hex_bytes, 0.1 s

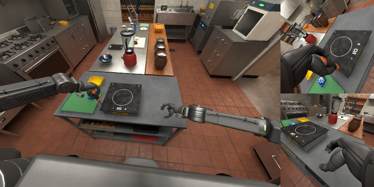R 152 548 277, -52 85 -7, -15 -1 99, 44, tips 12 11 104, 20 67 105, 5 68 105, -8 34 55, -18 33 50. L -283 471 364, -1 100 -3, -49 -3 -87, 24, tips 13 -19 104, 20 -55 105, 6 -58 105, -9 -36 47, -18 -35 43. Base. Head 6 51. Camera 721, 0 78 62, 100 0 0

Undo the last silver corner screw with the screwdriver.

8008008008008008007348008008008008008008008008008008008008008008008007FB7FA80A7FF5D0E2C800800800800800800800800800800800800800800800800800800800800
